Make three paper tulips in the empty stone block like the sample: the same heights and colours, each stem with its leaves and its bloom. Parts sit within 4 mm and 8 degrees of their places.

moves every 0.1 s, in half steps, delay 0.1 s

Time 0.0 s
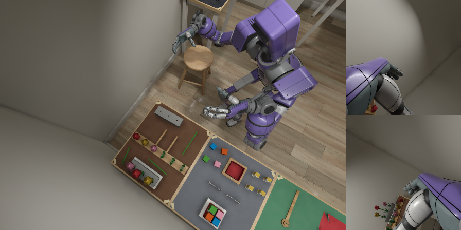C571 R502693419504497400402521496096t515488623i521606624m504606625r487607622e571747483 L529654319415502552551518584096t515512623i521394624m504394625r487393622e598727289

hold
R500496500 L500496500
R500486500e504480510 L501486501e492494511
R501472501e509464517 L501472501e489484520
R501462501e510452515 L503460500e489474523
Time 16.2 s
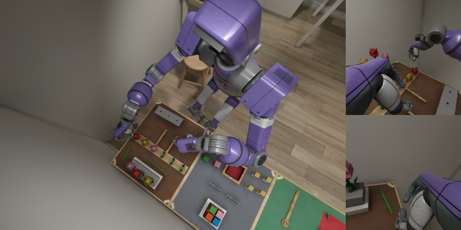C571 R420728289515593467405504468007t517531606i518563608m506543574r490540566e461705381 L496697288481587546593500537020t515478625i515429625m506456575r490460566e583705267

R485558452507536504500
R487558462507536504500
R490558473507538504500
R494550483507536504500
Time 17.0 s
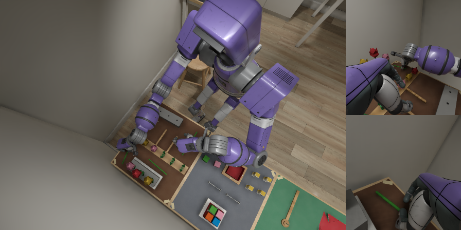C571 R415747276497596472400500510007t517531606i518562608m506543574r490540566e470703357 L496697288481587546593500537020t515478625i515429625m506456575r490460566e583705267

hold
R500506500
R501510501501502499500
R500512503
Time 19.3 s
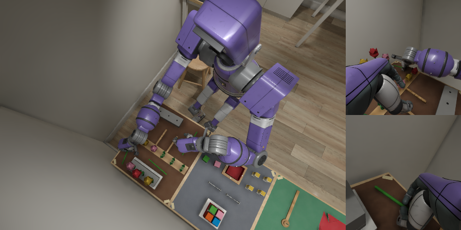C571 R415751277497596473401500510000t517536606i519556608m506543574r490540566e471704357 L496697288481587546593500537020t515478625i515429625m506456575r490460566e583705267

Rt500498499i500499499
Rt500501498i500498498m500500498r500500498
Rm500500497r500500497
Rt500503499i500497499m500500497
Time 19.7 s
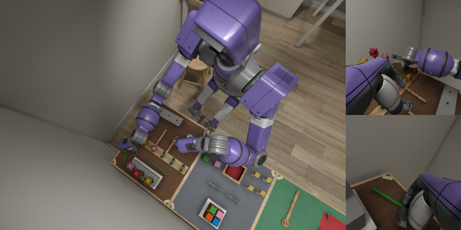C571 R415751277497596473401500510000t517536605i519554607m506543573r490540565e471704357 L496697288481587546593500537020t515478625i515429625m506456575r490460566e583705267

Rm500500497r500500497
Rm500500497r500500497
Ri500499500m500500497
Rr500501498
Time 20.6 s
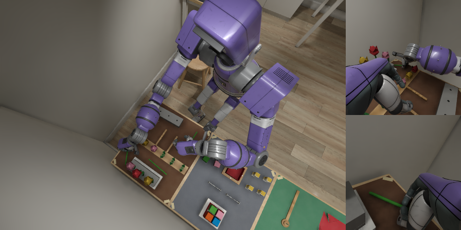C571 R415748277497596474400498506000t517536606i519553608m506543568r490541560e470704359 L496699284485586549594497534020t515478625i515429625m506456575r490460566e585705267

R499456518506468517500 L512542436494492503500
R500458523506468520500 L513538449493494504500
R502458527506470523500 L508526469496498504500
R505460532506470525500
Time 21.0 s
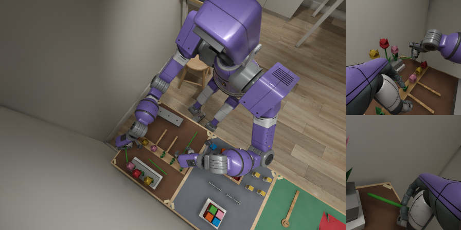C571 R414740280491597477402487484000t517536606i520553608m506543568r490541560e467706368 L498707272483586547593499536020t515478625i515429625m506456575r490460566e592705268

R508460535506472525500
R512464537506474525500e480498567
R516466538506476528500
R522468541507476530500t501503499i500497498
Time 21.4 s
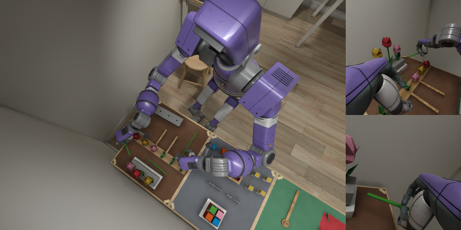C571 R415731288477595478412470464000t517536606i520553608m506543568r490541560e463706381 L498709270482587547593500536020t515478625i515429625m506456575r490460566e593705269

R525468541507478530500m500501499
R527470541507478530500i500496498r500501499
R533474541509480531500m500501498 L501500499
R534478539512482531500
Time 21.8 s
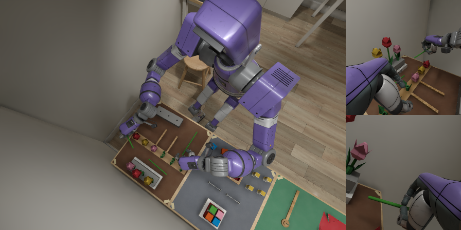C571 R420724296460589478427455448000t518536606i519553608m506544567r490541560e461706395 L498709270482587547593500536020t515478625i515429625m506456575r490460566e593705269

R537480536513484532500r500500499e495490548
R540480536513486532500e496488544
R541482535515488531500
R541484532516488532500
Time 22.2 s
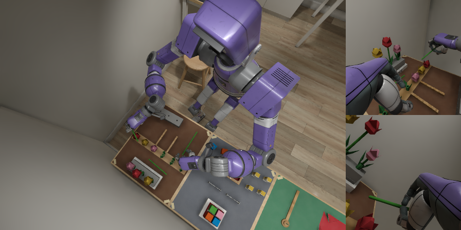C571 R427719304443580479446445436000t518536606i519553608m506545566r490542558e460704405 L498709270482587547593500536020t515478625i515429625m506456575r490460566e593705269

R541488529519488532500
R541490526520490531500
R540490522522490529500t501503499i501498498
R538492521523492528500m500499501r500500501
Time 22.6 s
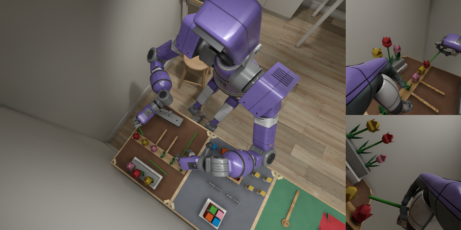C571 R435716311428567483465444425000t518536606i519553608m506545566r490542558e461703411 L498709270482587547593500536020t515478625i515429625m506456575r490460566e593705269

R536494518526492528500m500499502
R533494515526492528500r500499502e497498500
R530496512527492527500e496498496
R527500512529494525500e498500493
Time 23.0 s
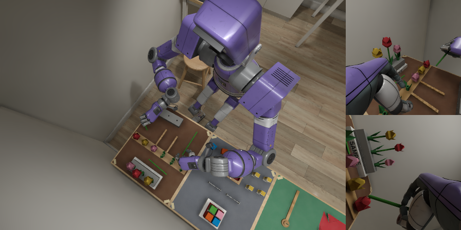C571 R443714315416553489481453414000t518536606i520553608m506544567r490542559e462703412 L498709270482587547593500536020t515478625i515429625m506456575r490460566e593705269

R524502510531494522500
R521504507531494519500
R516506504531494519500
R513508504533496518500
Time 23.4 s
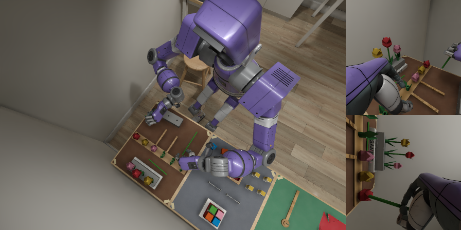C571 R448713317409540495492470405000t518536606i520553608m506544567r490541560e461703411 L498709270482587547593500536020t515478625i515429625m506456575r490460566e593705269

R510512501534496517500
R506516500536496515500
R503512500524496510500
hold
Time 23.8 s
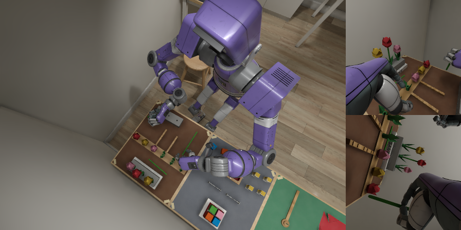C571 R450715318404529500498494400000t518536606i520553608m506544567r490541560e461704407 L498709270482587547593500536020t515478625i515429625m506456575r490460566e593705269

hold
hold
B497499500
B487497500
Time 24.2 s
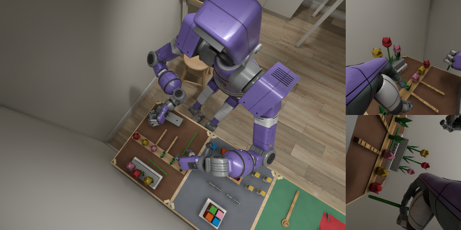C571 R450716318404528501499498400000t518536606i520553608m506544567r490541560e461704407 L498709270482587547593500536020t515478625i515429625m506456575r490460566e593705269

B471493500
R504498504500500500500 B458490500
B453489500
B458491500
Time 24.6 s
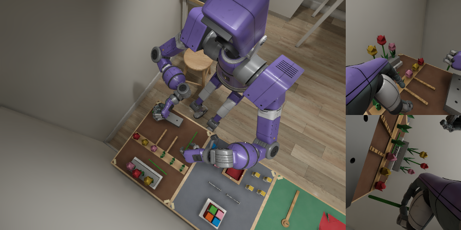C571 R457716328404528501499498400000t518536606i520553608m506544567r490541560e467704415 L506709281482587547593500536020t515478625i515429625m506456575r490460566e599705277

R497500497 B471494500
B489497500
hold
hold
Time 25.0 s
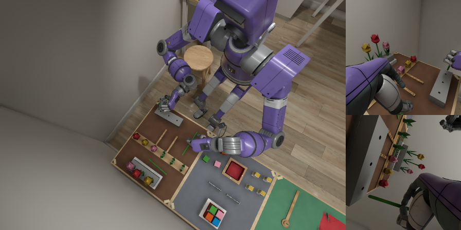C571 R463715338404528501499498400000t518536606i520553608m506544567r490541560e475704427 L512709290482587546593500537020t515478625i515429625m506456575r490460566e607705288

hold
hold
hold
hold
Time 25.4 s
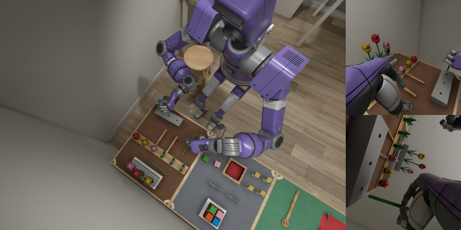C571 R463715337404528501499498400000t518536606i520553608m506544567r490541560e474704426 L511709289482587547593500536020t515478625i515429625m506456575r490460566e606705288

R501508499497500486500
R503512500495500476500
R501510501497500480500
hold
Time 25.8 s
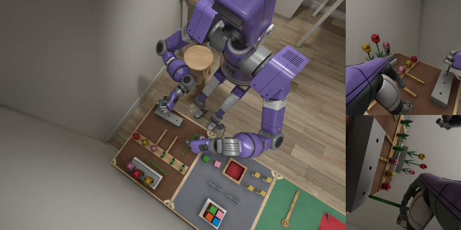C571 R463717337407538500498496400000t518536606i520553608m506544567r490541560e474704427 L511709289482587547593500536020t515478625i515429625m506456575r490460566e606705288

R500500500
hold
hold
R500506500
R500510500
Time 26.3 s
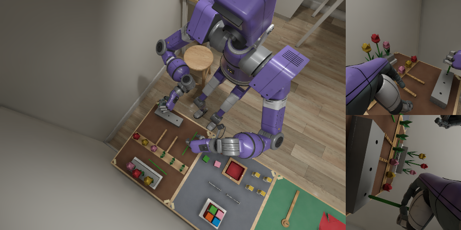C571 R463718337408539500498496400000t518536606i520553608m506544567r490541560e474704427 L511709289482587547593500536020t515478625i515429625m506456575r490460566e606705288

R503512500
R501512499
R500512500
R500512500
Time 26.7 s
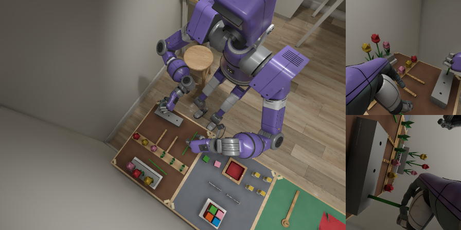C571 R463720337408539500498496400000t518536606i520553608m506544567r490541560e475704427 L511709289482587547593500536020t515478625i515429625m506456575r490460566e606705288

R500512500
R500512500
R499512501
R500512500
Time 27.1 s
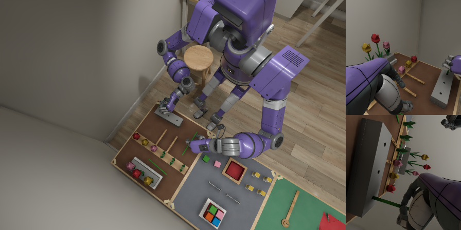C571 R463723337408539500498496400000t518536606i520553608m506544567r490541560e475705428 L511709289482587547593500536020t515478625i515429625m506456575r490460566e606705288

R500512500
R500512500
R500512500
R500512500
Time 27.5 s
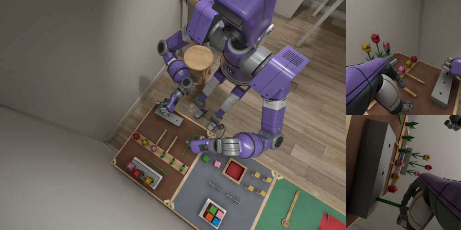C571 R463725337408539500498496400000t518536606i520553608m506544567r490541560e476705428 L511709289482587547593500536020t515478625i515429625m506456575r490460566e606705288

R500510500
hold
hold
hold
R500502500t500501500i500498499
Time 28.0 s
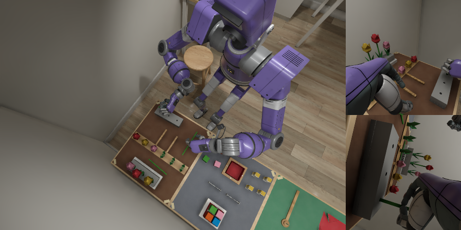C571 R463727337408539500498496400000t518536606i520553608m506544567r490541560e476706429 L511709289482587547593500536020t515478625i515429625m506456575r490460566e606705288

Rt500501500i500499500
R500502500t500499500i500501500
Rt500498500i500502500
Rt500497500i500503500
